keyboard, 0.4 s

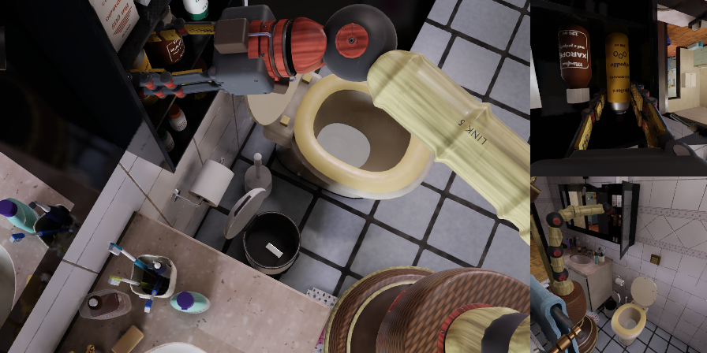R -159 678 331, -95 31 8, -9 0 -100, 48. Camera 2135, 0 97 26, 100 0 0

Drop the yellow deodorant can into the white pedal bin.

> a1 f1 x40
